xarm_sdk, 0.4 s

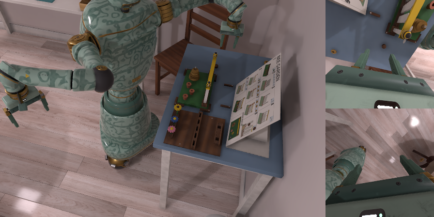R 241 -565 227, 0 0 -100, 0 -100 0, 110. L 419 415 186, 0 0 -100, -80 -59 0, 56. Base. Camera 1044 -648 1038, -47 45 -76, 67 74 3
right.set_servo_cartesian([241.4, -565.3, 227.4, -180.0, 0.0, 0.0])
right.set_gripper_position(850)
left.set_servo_cartesian([418.7, 415.1, 185.7, 179.8, 0.2, -53.6])
left.set_gripper_position(437)
base.move(0.0, 0.0, 0.0)

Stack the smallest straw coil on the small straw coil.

right.set_servo_cartesian([241.6, -565.5, 227.2, -179.9, 0.0, 0.0])
left.set_servo_cartesian([433.8, 446.5, 175.7, 179.9, 2.2, -59.7])
